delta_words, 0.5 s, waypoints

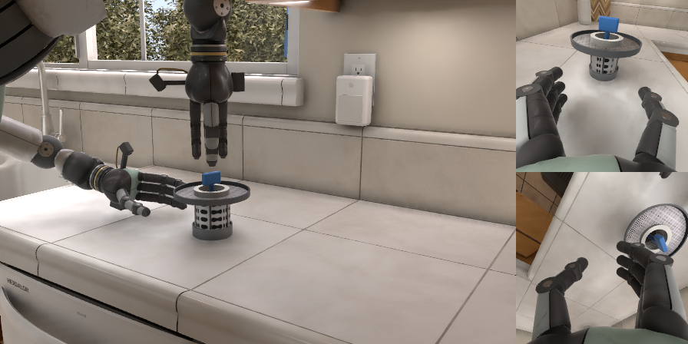R -79 166 878, 0 100 0, -14 0 99, 43, tips 0 -31 145, 23 30 147, 0 30 147, -23 30 146. L -198 309 1066, 88 21 -43, -44 0 -90, 114, tips 0 67 145, 23 -64 147, 0 -65 147, -23 -64 147. Base. Camera 357, 0 22 97, 100 0 0

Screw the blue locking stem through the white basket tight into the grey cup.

R right 4 up 10 near 44 tipaway 0 open 1t500500500i500500500m500501500r500500500 L left 34 up 32 away 16 tipaway 0 open 1t500501500i500500500m500500500r500500500 B500500500
